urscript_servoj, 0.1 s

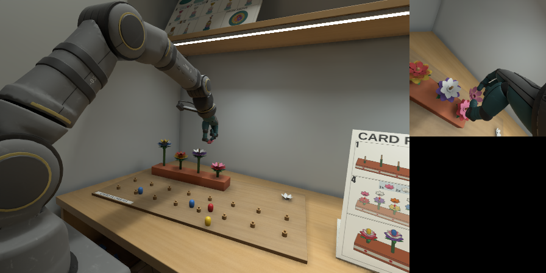R joints -2 31 4 77 -8 35 9, 633 56 172, 0 -1 -100, 100 2 0, 14, tips 14 19 90, 14 55 92, 5 37 57. Torso joints 497. Base. Camera -11 -340 314, 83 54 -16, 55 -83 5
servoj([-0.0356, 0.5436, 0.0757, 1.3427, -0.1441, 0.6178, 0.1522])
rq_move(209)
set_thumb([0.014, 0.019, 0.090])
set_index([0.014, 0.055, 0.092])
set_middle([0.005, 0.037, 0.057])
set_torso([0.497])
set_base([0.000, 0.000, 0.0000])

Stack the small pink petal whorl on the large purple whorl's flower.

servoj([-0.0544, 0.5631, 0.1309, 1.3170, -0.1276, 0.6240, 0.0949])
rq_move(216)
set_thumb([0.013, 0.020, 0.090])
set_index([0.015, 0.053, 0.092])
set_middle([0.005, 0.037, 0.058])
set_base([0.000, 0.000, -0.0003])
